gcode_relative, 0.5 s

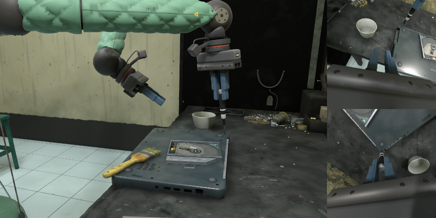R 1104 -40 138, 12 0 -99, -90 43 -11, 14. L 911 22 99, 81 11 -58, 14 -99 0, 16. Camera 1162 -846 292, -26 94 -24, 96 27 0

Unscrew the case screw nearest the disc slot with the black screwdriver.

T1 G91 G1 X0.6 Y0.0 Z-0.1 A-7.7 B2.8 C59.9 S0.1
T2 G91 G1 X0.0 Y0.3 Z0.1
